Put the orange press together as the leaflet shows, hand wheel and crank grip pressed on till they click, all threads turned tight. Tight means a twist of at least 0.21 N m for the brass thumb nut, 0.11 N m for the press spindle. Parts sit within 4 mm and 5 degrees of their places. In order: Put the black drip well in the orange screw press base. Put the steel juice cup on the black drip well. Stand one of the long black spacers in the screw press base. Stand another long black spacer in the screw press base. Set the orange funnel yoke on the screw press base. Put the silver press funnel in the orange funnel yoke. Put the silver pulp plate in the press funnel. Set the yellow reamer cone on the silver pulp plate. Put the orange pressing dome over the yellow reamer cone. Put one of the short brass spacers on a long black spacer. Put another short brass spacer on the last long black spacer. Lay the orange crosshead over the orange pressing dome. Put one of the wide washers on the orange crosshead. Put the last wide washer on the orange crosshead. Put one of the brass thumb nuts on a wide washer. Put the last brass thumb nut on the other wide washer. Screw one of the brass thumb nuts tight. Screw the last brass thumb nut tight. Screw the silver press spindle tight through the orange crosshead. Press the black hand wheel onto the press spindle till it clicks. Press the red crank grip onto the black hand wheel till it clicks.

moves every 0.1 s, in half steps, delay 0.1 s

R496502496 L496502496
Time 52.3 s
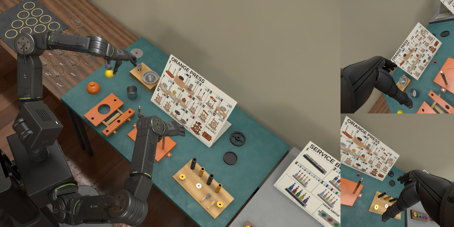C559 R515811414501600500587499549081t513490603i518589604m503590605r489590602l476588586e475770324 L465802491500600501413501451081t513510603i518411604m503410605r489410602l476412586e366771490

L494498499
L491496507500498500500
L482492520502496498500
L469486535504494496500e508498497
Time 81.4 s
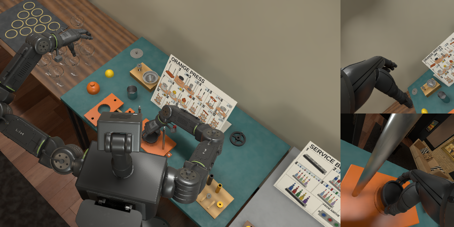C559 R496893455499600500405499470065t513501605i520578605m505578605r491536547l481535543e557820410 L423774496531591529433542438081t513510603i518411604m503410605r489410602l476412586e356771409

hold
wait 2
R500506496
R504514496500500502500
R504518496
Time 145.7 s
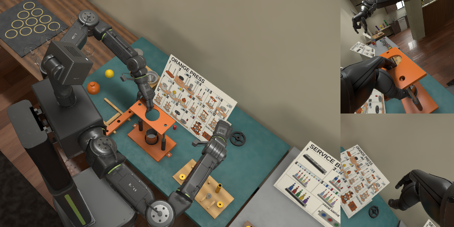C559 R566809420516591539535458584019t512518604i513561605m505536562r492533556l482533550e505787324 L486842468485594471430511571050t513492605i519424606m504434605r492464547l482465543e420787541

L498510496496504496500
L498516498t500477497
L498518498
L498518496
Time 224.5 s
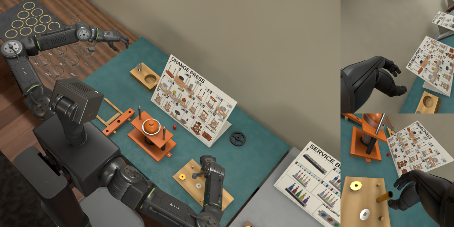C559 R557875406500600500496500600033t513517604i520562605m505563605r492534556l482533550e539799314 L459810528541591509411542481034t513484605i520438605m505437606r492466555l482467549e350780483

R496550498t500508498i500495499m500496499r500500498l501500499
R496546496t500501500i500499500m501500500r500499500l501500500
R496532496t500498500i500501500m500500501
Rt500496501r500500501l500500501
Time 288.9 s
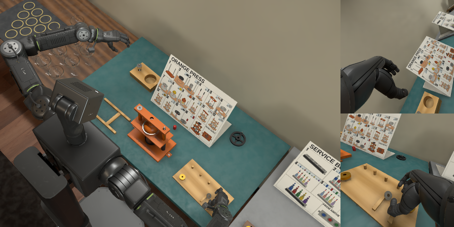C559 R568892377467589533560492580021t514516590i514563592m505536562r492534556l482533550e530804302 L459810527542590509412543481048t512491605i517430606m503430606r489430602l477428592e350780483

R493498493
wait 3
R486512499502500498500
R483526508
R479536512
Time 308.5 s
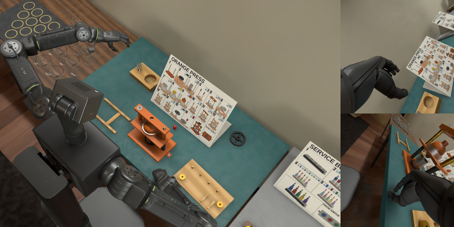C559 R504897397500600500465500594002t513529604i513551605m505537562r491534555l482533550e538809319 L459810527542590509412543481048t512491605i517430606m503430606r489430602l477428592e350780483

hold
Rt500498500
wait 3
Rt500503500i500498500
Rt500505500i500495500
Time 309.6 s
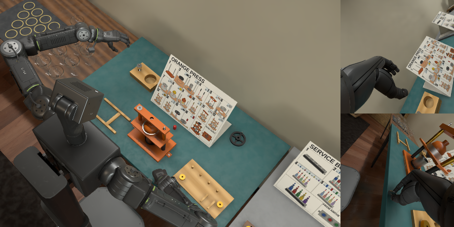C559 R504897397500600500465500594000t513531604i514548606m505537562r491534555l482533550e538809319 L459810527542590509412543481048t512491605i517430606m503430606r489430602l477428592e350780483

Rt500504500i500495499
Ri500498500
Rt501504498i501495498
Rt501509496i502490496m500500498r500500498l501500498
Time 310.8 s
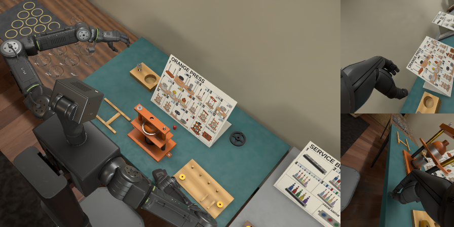C559 R504897397500600500465500594000t512534604i514544605m506537556r492534551l482533546e538809319 L459810527542590509412543481048t512491605i517430606m503430606r489430602l477428592e350780483

Rm500500498r500500498l500501498
R494502497
R498494502
R503484508498504500500t502509497m500501499r500501499l500501499e519488536
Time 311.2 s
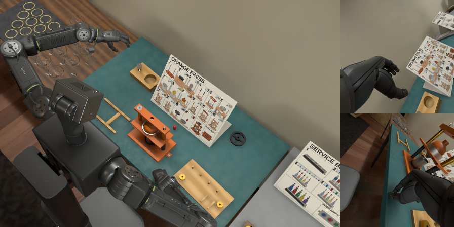C559 R504897397500600500465500594000t512534604i515543605m506537554r492534549l482534544e538809319 L459810527542590509412543481048t512491605i517430606m503430606r489430602l477428592e350780483

R510482517492514501500
R514486523486524499500
R519494531480532500500
R521498536476538500500r500501499
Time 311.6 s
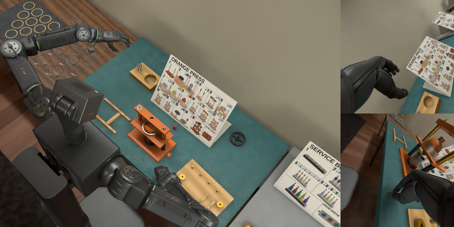C559 R506895400500600495472504596000t512534604i515543605m506538553r492535548l482535543e540808321 L459810527542590509412543481048t512491605i517430606m503430606r489430602l477428592e350780483

R523502538472542500500
R524502540472544500500
R524504540472544498500
R524502540472544498500
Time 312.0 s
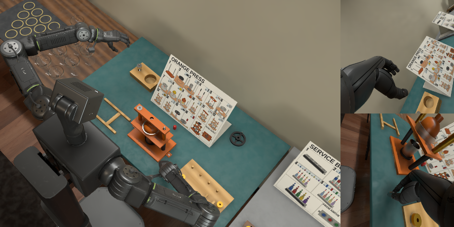C559 R510894406497598482493518598000t512534604i515543605m506538553r492535547l482535543e541810328 L459810528542590509412543481048t512491605i517430606m503430606r489430602l477428592e350780483

R526504540470544499500
R526502540470544501500
R523504538472544500500
R523504536474542500500t503510496r500501499e504508588
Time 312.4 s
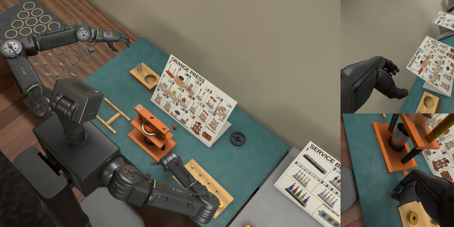C559 R514895412491594468516533593000t512534604i515543605m506538553r492535547l482535543e543812338 L459810528542590509412543481048t512491605i517430606m503430606r489430602l477428592e350780483

R519510529478536500500
R516516521482528500500
R509520513
R504522506494510499500
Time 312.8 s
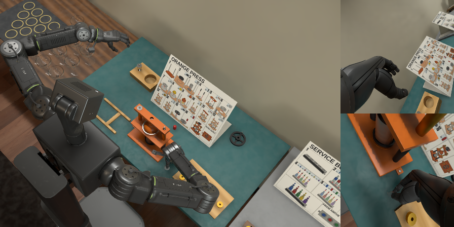C559 R517896417483590460532544584000t513534604i515543605m506538553r492536547l482535543e543813347 L459810528542590509412543481048t512491605i517430606m503430606r489430602l477428592e350780483

R500518500
hold
hold
hold
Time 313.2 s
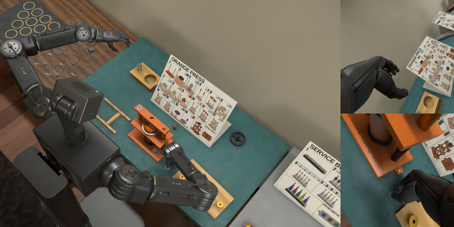C559 R518898417482589459535545582000t513534604i515543605m506538553r492536547l482535543e542815350 L459810528542590509412543481048t512491605i517430606m503430606r489430602l477428592e350780483

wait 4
R499502494
hold
hold
R497502494
hold
hold
Rt501505498i500495498
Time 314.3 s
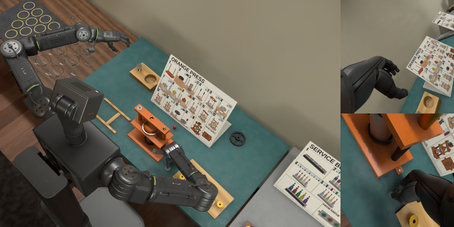C559 R518898417483589459535545582000t513534604i515543605m506538553r492536547l482535543e542815350 L459810528542590509412543481048t512491605i517430606m503430606r489430602l477428592e350780483

Rt499500500i500499500
Rt500499500i500501500
Rt500498500i500501500
Rt501498500i500502500
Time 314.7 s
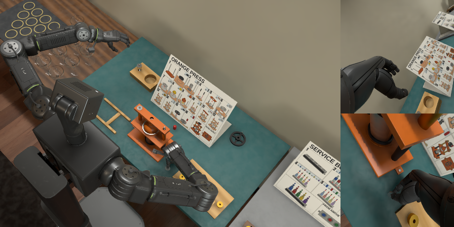C559 R518898417483589459535545582000t512532604i514545606m506538553r492536547l482535543e542815349 L459810528542590509412543481048t512491605i517430606m503430606r489430602l477428592e350780483

Rt501498500i500503500
Rt500492500i499510499m500500502r500499503l500500501
Rt500487501i499514500m500499506l501498504
Rt500489500m500500504r500498506l500499503
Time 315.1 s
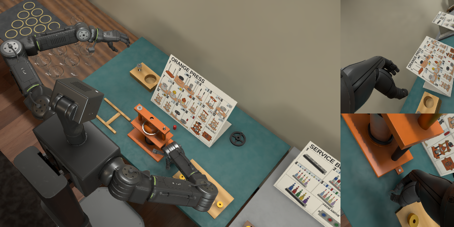C559 R518898417483589459535545582004t513527604i514551605m506538554r492536548l482535544e542815349 L459810528542590509412543481048t512491605i517430606m503430606r489430602l477428592e350780483

Ri499507500m500500502r500499503
Rm500500504l500500501
Rt500499500r500500502l500500501
Rm500500504l500500501
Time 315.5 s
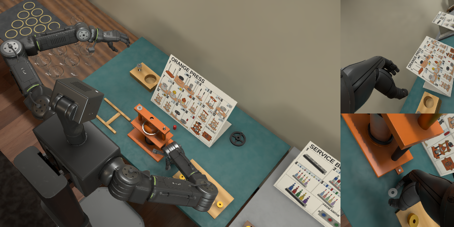C559 R518898417483589459535545582018t513518604i513561605m506537560r492534552l482533547e542815349 L459810528542590509412543481048t512491605i517430606m503430606r489430602l477428592e350780483

Rl500500501
R500502498r500500502l501499503
R500502502
R503502506l500500501
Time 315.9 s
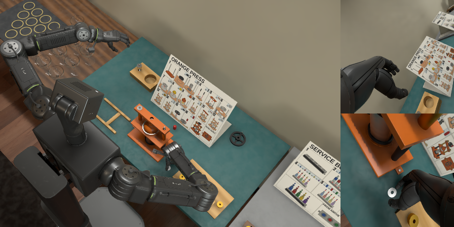C559 R518898417483589459535545582018t513518604i513561605m506537562r492534554l482533549e542815350 L459810528542590509412543481048t512491605i517430606m503430606r489430602l477428592e350780483

R503502510l500500501
R503498510
R503490512
R503482506504498498500
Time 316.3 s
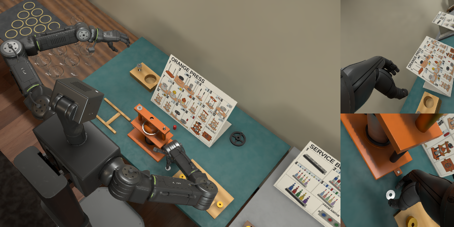C559 R519898419483589459535545582018t513518604i513561605m506537562r492534555l482533550e542815351 L459810528542590509412543481048t512491605i517430606m503430606r489430602l477428592e350780483

R500476498510492495500
R495476488517488492500
R492480481523484492500
R492486477525482492500
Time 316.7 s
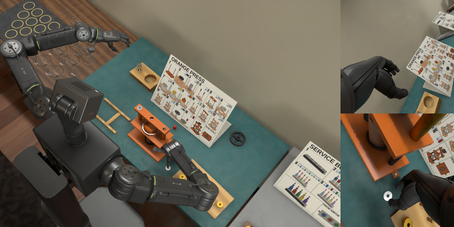C559 R519894420486592463533539586018t513518604i513561605m506537562r492534555l482533550e543814349 L459810528542590509412543481048t512491605i517430606m503430606r489430602l477428592e350780483

R490492479523484492500
R492496483517488492500
hold
hold
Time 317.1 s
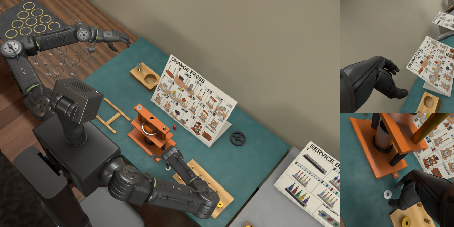C559 R518893418493596473527528592018t513518604i513561605m506537562r492534555l482533550e543813342 L459810527542590509412543481048t512491605i517430606m503430606r489430602l477428592e350780483

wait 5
Rt500499500i500501500
Rt500493501i500508501
Rt500483501i500518501
Rt500476500i500524499
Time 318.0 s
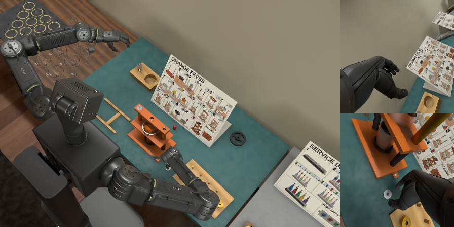C559 R518893417494596474527526593021t513516605i513563606m506537562r492534555l482533550e543813341 L459810528542590509412543481048t512491605i517430606m503430606r489430602l477428592e350780483

Rt500479498i500519497
hold
hold
hold
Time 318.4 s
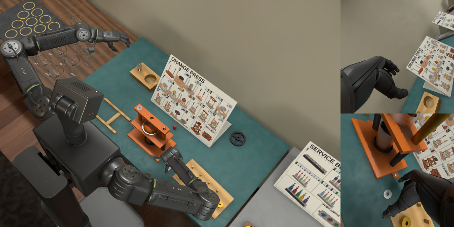C559 R518893417494596474527526593058t513492604i512587604m506537562r492534555l482533550e543813341 L459810528542590509412543481048t512491605i517430606m503430606r489430602l477428592e350780483

Rt500499500
Rt500501501i500499501
R497502494502498500500t500509500i500490499
R497504494504498500500t500513496i500482490
R496504494508498499500t500514489i500485488
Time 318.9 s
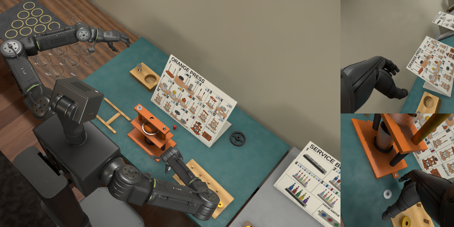C559 R518893417494597475527526593056t513493604i512585605m506537562r492534555l482533550e543813341 L459810528542590509412543481048t512491605i517430606m503430606r489430602l477428592e350780483

R496504494512498497500t500511487i501490489
R496504494516498497500t501510491
R495506492518496494500t500506496
R495506490520496494500i500496500
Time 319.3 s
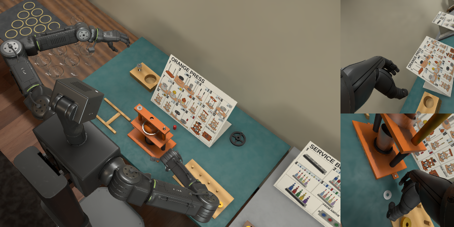C559 R518893418495598480526521594030t513509592i513567592m506537562r492534555l482533550e542814339 L459810528542590509412543481048t512491605i517430606m503430606r489430602l477428592e350780483

R493508491524496494500t500503499i500499500
R493508491524496494500t500503499i500497499m500500499l500500499
R493508491524496494500i500499500m500499500
R493506493522496494500t500501500i500497500
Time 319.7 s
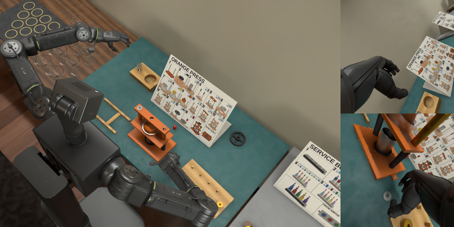C559 R518893417498600491524510596024t513514591i513565591m506537562r492534555l482533550e541815334 L459810528542590509412543481048t512491605i517430606m503430606r489430602l477428592e350780483

R495506492520496496500t500503499i500495499m500500498r500500498l500501498
R495506492516496497500t500499500i500499500m499500500r499500500l500500501
R495506492512498497500t500499500i500502500m500500501r500500501
R496506494508498497500l500500501
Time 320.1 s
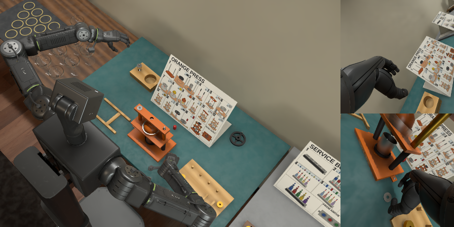C559 R517894417501600501523499597019t513517590i514561591m505537561r492534554l482533549e539816329 L459810528542590509412543481048t512491605i517430606m503430606r489430602l477428592e350780483

R497504494
hold
R498504496502500500500
hold
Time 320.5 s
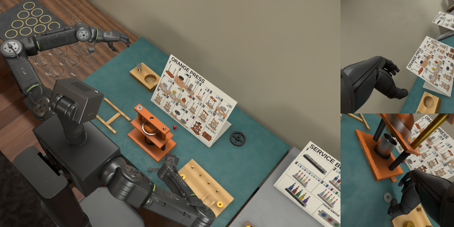C559 R517894417502600505522495597022t513515590i514564591m506536563r492534556l482533550e538817328 L459810528542590509412543481048t512491605i517430606m503430606r489430602l477428592e350780483

hold
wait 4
R497504494
R497516494
R497528494e503510530
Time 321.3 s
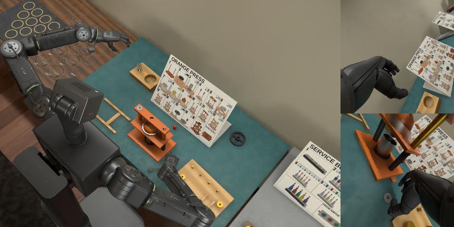C559 R517894417501600505522494597022t513515590i514564591m506536563r492534556l482533550e538817328 L459810528542590509412543481048t512491605i517430606m503430606r489430602l477428592e350780483

R496540494
R496546496
R496546496
R498542496
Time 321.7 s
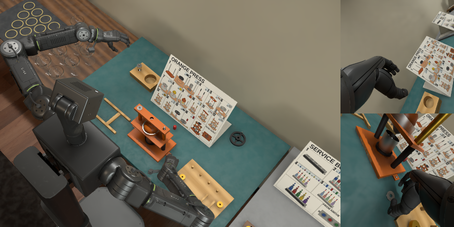C559 R517899417501600505522494597022t513515590i514564591m506536563r492534556l482533550e538819329 L459810528542590509412543481048t512491605i517430606m503430606r489430602l477428592e350780483

R497528494
hold
hold
hold
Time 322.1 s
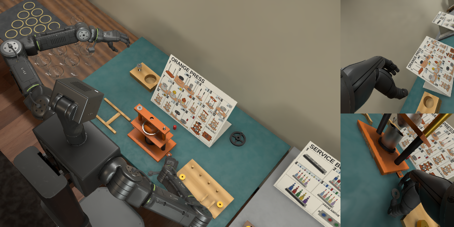C559 R517904417501600505522494597022t513515590i514564591m506536563r492534556l482533550e536822330 L459810528542590509412543481048t512491605i517430606m503430606r489430602l477428592e350780483

R498504496
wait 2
R498506496
hold
R496508496
R496508496
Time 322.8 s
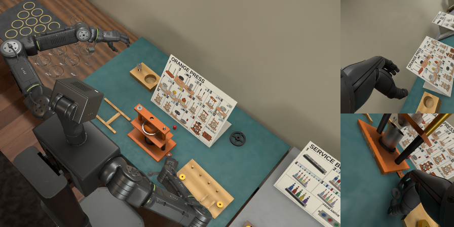C559 R517904417502600505522494597022t513515590i514564591m506536563r492534556l482533550e536822330 L459810528542590509412543481048t512491605i517430606m503430606r489430602l477428592e350780483

R498510496
hold
R498508496
R498508496
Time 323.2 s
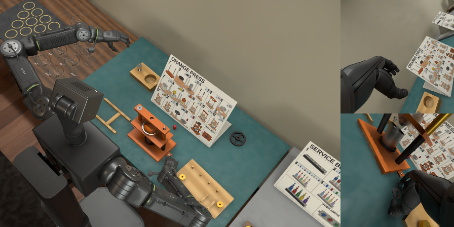C559 R517905417501600505522494597022t513515590i514564591m506536563r492534556l482533550e536822330 L459810527542590509412543481048t512491605i517430606m503430606r489430602l477428592e350779483

Rt501500501
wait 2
Rt501504501i500495500
hold
R498506496
Ri501495501
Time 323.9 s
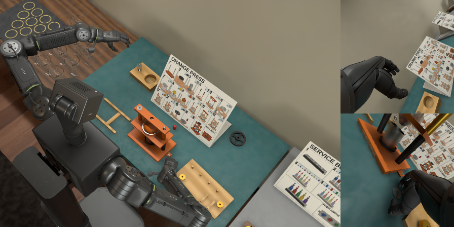C559 R517905417501600505522495597019t513517590i514560591m506536563r492534556l482533550e536822330 L459810527542590509412543481048t512491605i517430606m503430606r489430602l477428592e350779483

Rt501503501
Ri501495500
Rt501504501i501495500
Ri500495500
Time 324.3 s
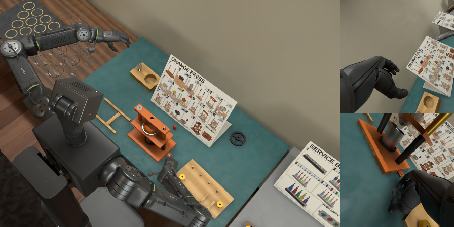C559 R517905417501600505522495597014t514519590i515555592m506536563r492534556l482533550e536822330 L459810527542590509412543481048t512491605i517430606m503430606r489430602l477428592e350779483

Rt501504500i500495500
Rt500502499i500497498m500500499
Rt501504498i501496497m500500498r500500498l501500499
Ri501495497m500500497l501500498
